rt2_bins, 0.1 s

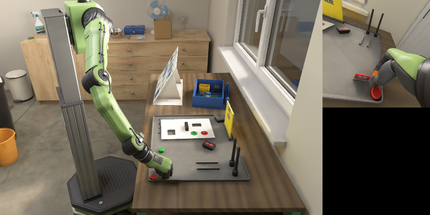R 159 -660 25, 17 17 -97, 77 -64 3, 7, tips 15 29 124, 16 59 125, 7 44 72, -10 40 63. Base. Camera -195 -1412 825, 36 79 -49, 90 -43 -2

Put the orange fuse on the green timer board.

0 129 128 132 129 127 130 255 128 128 128 128 127 128 128 128 127 128 128 128 128 128 128
